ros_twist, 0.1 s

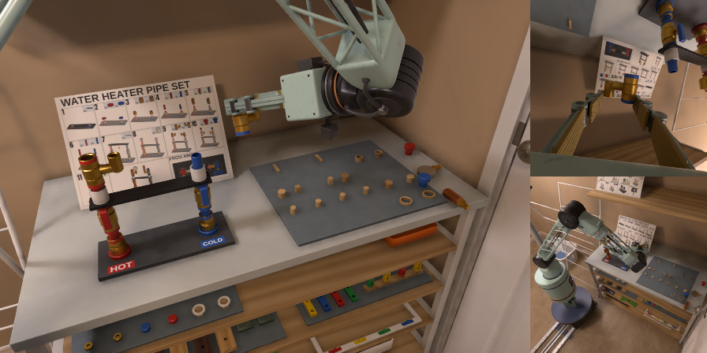R 825 -149 296, 32 88 -35, -91 39 15, 72. Base. Camera 128 -505 623, 75 35 -55, 40 -92 -4

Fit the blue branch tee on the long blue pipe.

twist: {linear: {x: -0.190, y: 0.099, z: 0.068}, angular: {x: 0.64, y: -0.56, z: 0.51}}
gripper: {position: 0.061}
cmd_vel: {linear: {x: 0.000, y: 0.000}, angular: {z: 0.00}}
